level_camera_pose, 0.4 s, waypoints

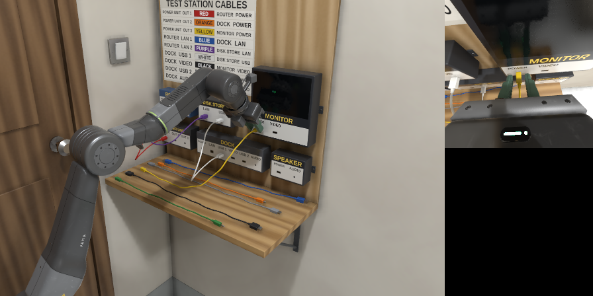R 104 386 1140, 43 71 55, 79 0 -62, 26. Base. Camera 1426, 0 37 93, 100 0 0
R526597535543571555579500438026 B500500500

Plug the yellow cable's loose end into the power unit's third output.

R518592531541571557581500441026
